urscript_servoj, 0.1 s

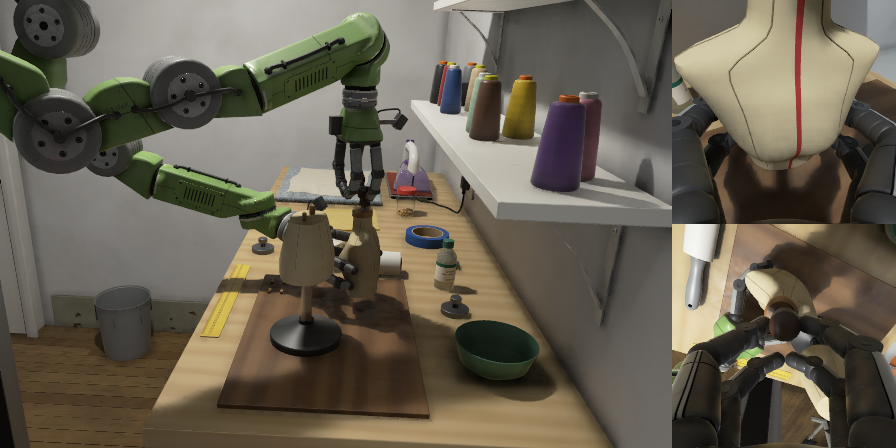R joints -22 41 53 17 124 143 -139, 618 13 1146, 1 -1 -100, 26 -97 1, 22, tips 18 -18 147, 18 20 147, -18 9 144, -18 -7 143. L joints -7 -28 80 22 94 -32 5, 636 16 995, 78 -56 -28, -58 -81 1, 86, tips 18 53 146, 18 -49 146, -18 -45 146, -18 46 147. Torso joints 820. Base. Camera 460 -918 1410, 13 94 -33, 99 -12 4
servoj([-0.3785, 0.7080, 0.9281, 0.2950, 2.1573, 2.4880, -2.4294]) # right
rq_move(211) # right
set_thumb([0.018, -0.018, 0.147]) # right
set_index([0.018, 0.020, 0.147]) # right
set_middle([-0.018, 0.009, 0.144]) # right
set_ring([-0.018, -0.007, 0.143]) # right
servoj([-0.1145, -0.4910, 1.3978, 0.3916, 1.6357, -0.5647, 0.0916]) # left
rq_move(82) # left
set_thumb([0.018, 0.053, 0.146]) # left
set_index([0.018, -0.049, 0.146]) # left
set_middle([-0.018, -0.045, 0.146]) # left
set_ring([-0.018, 0.046, 0.147]) # left
set_torso([0.820])
set_base([0.000, 0.000, 0.0000])

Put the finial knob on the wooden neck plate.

servoj([-0.3851, 0.7004, 0.9236, 0.2960, 2.1506, 2.4823, -2.4224]) # right
rq_move(240) # right
set_thumb([0.018, -0.009, 0.144]) # right
set_index([0.018, 0.007, 0.143]) # right
set_middle([-0.018, 0.009, 0.143]) # right
servoj([-0.1156, -0.4967, 1.4074, 0.3898, 1.6268, -0.5622, 0.0951]) # left
rq_move(112) # left
set_thumb([0.018, 0.016, 0.141]) # left
set_index([0.018, 0.005, 0.131]) # left
set_middle([-0.018, 0.007, 0.129]) # left
set_ring([-0.018, -0.007, 0.130]) # left
set_base([0.000, 0.000, 0.0001])
